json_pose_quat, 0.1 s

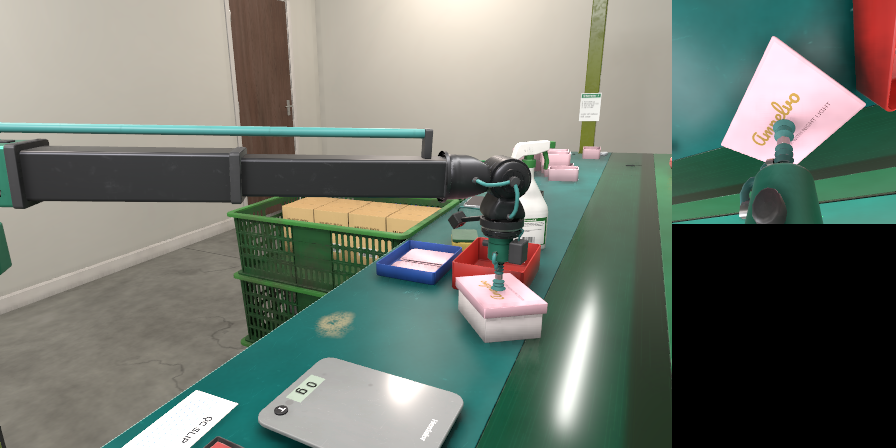R 938 603 65, 0 -1 -100, 12 99 -1, 40. Camera 1119 -194 407, -52 81 -27, 85 52 -4
{"arm": {"position": [0.938, 0.603, 0.065], "rotation": [0.000, 0.060, 0.998, -0.007], "gripper": 0.040}}

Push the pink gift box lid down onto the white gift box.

{"arm": {"position": [0.936, 0.602, 0.090], "rotation": [0.039, 0.060, 0.997, 0.022]}}
